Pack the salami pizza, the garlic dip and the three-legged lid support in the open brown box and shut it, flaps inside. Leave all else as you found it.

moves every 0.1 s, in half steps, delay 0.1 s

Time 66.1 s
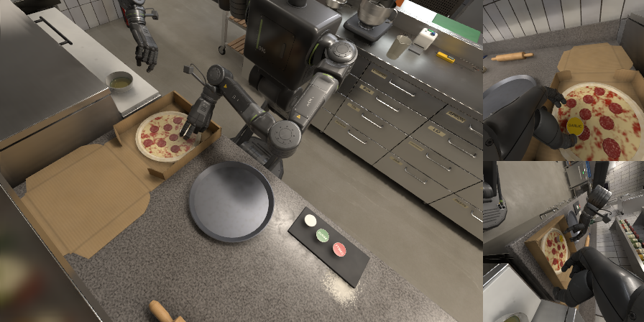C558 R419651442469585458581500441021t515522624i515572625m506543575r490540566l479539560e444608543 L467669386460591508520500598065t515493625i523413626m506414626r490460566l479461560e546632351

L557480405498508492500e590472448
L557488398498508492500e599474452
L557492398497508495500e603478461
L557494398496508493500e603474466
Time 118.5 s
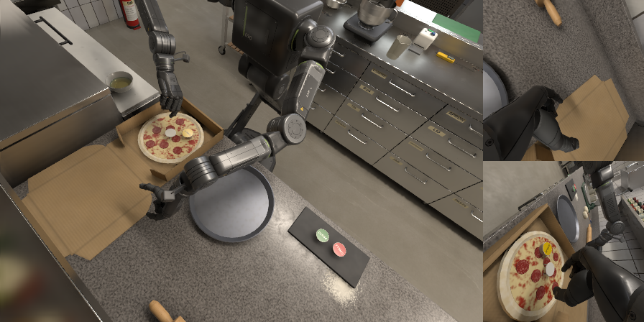C558 R448664397464588468566500425020t515522624i515572625m506543574r490540566l479539559e417598501 L447667312412540526485424564054t515500624i515406625m506456574r490460566l479461560e548634363

R557494394500532500500e546518373 L506496501
R557494394500532500500e557512375
R556498397498528501500e563516386
R557504401498524501500e572520392
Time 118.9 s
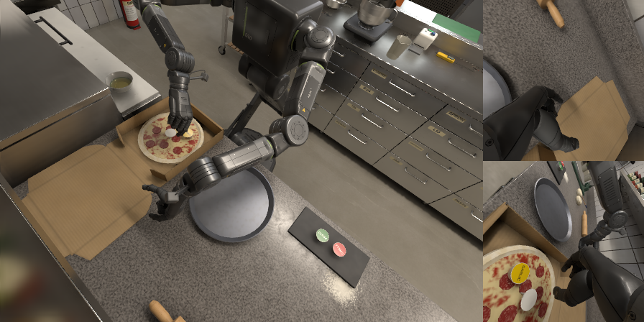C558 R459663377458588477549501413020t515522624i515572625m506543574r490540566l479539559e425601477 L448667311412540526485424564054t515500624i515406625m506456574r490460566l479461560e550635363

R555512414498518501500e569524410
R551516431499510498500e562524429
R538518458e543522455
R519508481e523512476
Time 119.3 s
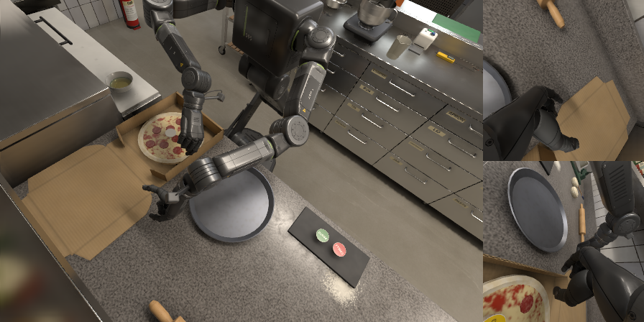C558 R469666360456588481540500408020t515522624i515572625m506543574r490540566l479539559e438605458 L448667311412540526485424564054t515500624i515406625m506456574r490460566l479461560e550635363

Re507504493 L499496506
hold
hold
hold
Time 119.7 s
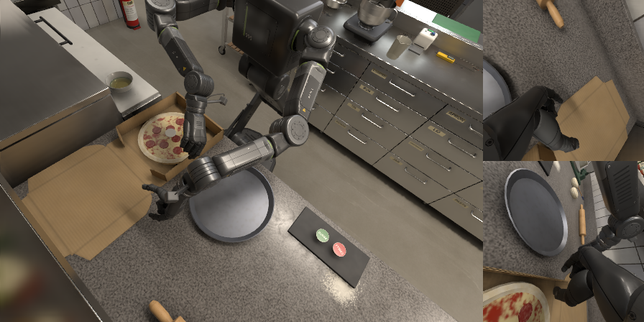C558 R470666359456588481540500408020t515522624i515572625m506543574r490540566l479539559e441606456 L448667312412540526485424564054t515500624i515406625m506456574r490460566l479461560e550635363

hold
hold
L502496503
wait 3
R498520501t500505500i500496500 L494518506
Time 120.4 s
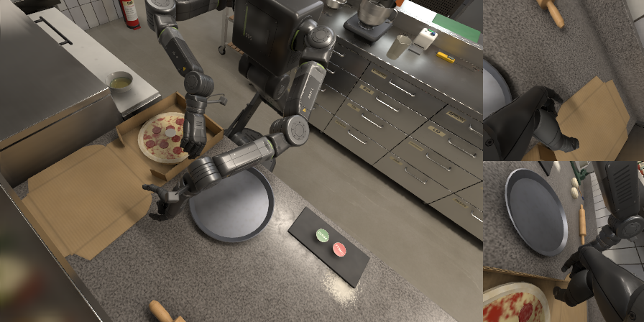C558 R470667359456588481540500408020t515522624i515572625m506543574r490540566l479539559e441606456 L448667312412540526485424564054t515500624i515406625m506456574r490460566l479461560e550635363

R498540501 L488538512
R498550501t500505500i500496500 L485546514
R498542501t500504500i500496500 L490534511
R499536503i500496500 L494526509
